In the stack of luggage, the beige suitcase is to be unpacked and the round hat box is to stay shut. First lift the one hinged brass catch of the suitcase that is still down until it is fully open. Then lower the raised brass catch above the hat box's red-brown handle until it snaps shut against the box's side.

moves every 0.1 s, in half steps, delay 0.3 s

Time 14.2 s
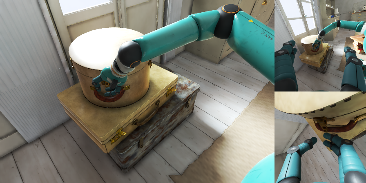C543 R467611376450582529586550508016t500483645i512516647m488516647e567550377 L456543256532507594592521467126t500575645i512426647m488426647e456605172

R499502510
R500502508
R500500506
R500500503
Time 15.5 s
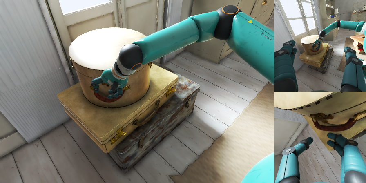C543 R468611372450582529586550508046t500468646i512531647m488531647e567550377 L456543256532507594592521467126t500575645i512426647m488426647e456606172

R526456464t500484500i500515500m500515500
R520470477i500510499m500509499
R510482487t500496499
R504492496
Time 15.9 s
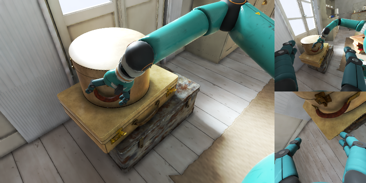C543 R474599357450581529586550508119t500431646i512567648m488567647e568541375 L456543256532507594592521467126t500575645i512426647m488426647e456605172

R501498499
Rt500499500m500501500
hold
hold
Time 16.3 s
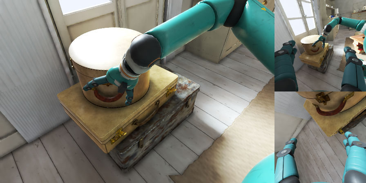C543 R476596354450582529586550508126t500426645i512574647m488573647e569540375 L456543256532507594592521467126t500575645i512426647m488426647e456605172

hold
hold
hold
hold
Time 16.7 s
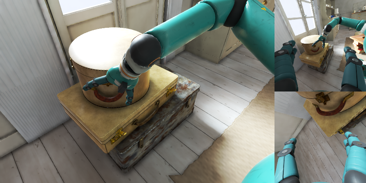C543 R476596354450582528586550508126t500425645i512574647m488574647e569540375 L456543256532507594592521467126t500575645i512426647m488426647e456605172

hold
hold
hold
hold
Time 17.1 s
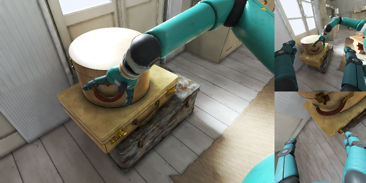C543 R476596354450582528586550508126t500425645i512574647m488574647e569540375 L456543256532507594592521467126t500575645i512426647m488426647e456605172

done
